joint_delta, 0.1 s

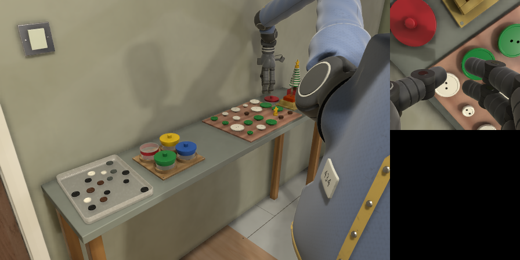R joints 36 126 -91 72 -50 41 -39, -19 -1128 93, -1 1 -100, -1 100 1, 20, tips 0 -22 176, 15 21 178, -15 20 178. Torso joints 552. Base. Camera 387 376 612, -2 -90 -44, -100 4 -3

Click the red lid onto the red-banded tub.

R512462461409499535519501t500500500i500501500m500500500
